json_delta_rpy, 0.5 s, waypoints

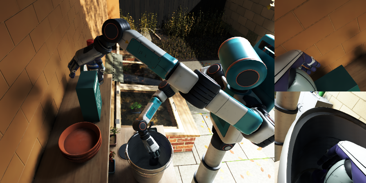R 362 -77 152, -15 -9 -98, -50 87 0, 47, tips 15 17 122, 21 78 123, 4 79 123, -12 79 119, -27 80 107. L 674 -9 828, 11 -17 -98, -99 0 -11, 89, tips 15 5 122, 21 -99 120, 4 -100 123, -12 -100 120, -28 -100 99. Camera 533 610 1205, -6 -78 -62, -100 9 0

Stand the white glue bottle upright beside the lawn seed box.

{"right": {"position": {"x": 1.4, "y": -0.9, "z": -1.0}, "thumb": {"thumb_x": 0.2, "thumb_y": 0.2, "thumb_z": 0.5}, "index": {"index_x": 0.0, "index_y": 0.2, "index_z": 0.0}, "middle": {"middle_x": -0.2, "middle_y": -0.8, "middle_z": -0.2}, "ring": {"ring_x": 0.0, "ring_y": 0.4, "ring_z": 0.0}, "little": {"little_x": 0.1, "little_y": 0.1, "little_z": 0.2}}, "left": {"position": {"x": 0.7, "y": -1.4, "z": -0.6}, "thumb": {"thumb_x": 0.1, "thumb_y": 0.3, "thumb_z": 0.1}, "index": {"index_x": 0.1, "index_y": -0.4, "index_z": -0.2}, "middle": {"middle_x": 0.1, "middle_y": 0.5, "middle_z": -0.1}, "ring": {"ring_x": 0.0, "ring_y": -0.1, "ring_z": 0.0}, "little": {"little_x": -0.1, "little_y": 1.3, "little_z": 0.6}}}
